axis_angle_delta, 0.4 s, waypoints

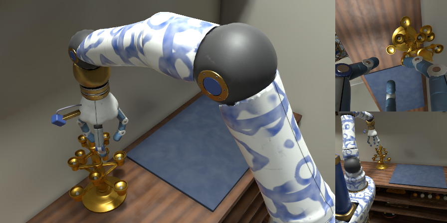R 542 25 300, 7 -1 -100, 70 -71 6, 50, tips 0 -33 146, 28 17 147, -29 16 146. Base. Camera 59 346 802, 52 -61 -60, -77 -63 -3

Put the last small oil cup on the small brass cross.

position: -2.4 -16.4 -1.3; rotation: 0.10 0.99 0.01 3.2; gripper: 5.0; thumb: 0.0 0.0 0.0; index: 0.0 0.0 0.0; middle: 0.0 0.0 0.0
